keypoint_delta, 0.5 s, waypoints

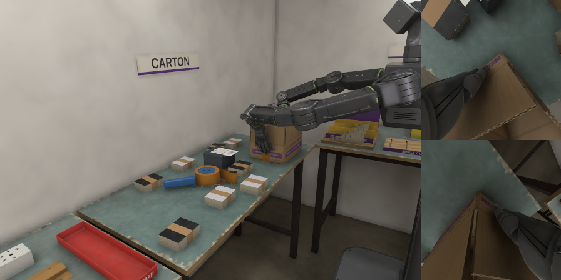R 372 408 1481, -49 28 -83, 42 91 6, 25, tips 46 87 62, 22 120 82, 4 129 85, -15 122 82, -33 103 71. L 268 406 1316, 59 28 76, 6 -95 30, 25, tips 46 -87 62, 22 -120 82, 4 -129 85, -15 -121 82, -33 -101 74. Base. Camera 531, -1 30 95, 100 4 0

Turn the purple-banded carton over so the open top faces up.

R499504495503508502490482499t500500500i499497502m500491509r500497503l500500500 L501505498498495501501487506t500499500i500502502m501507508r500503504l499498497 B500500500
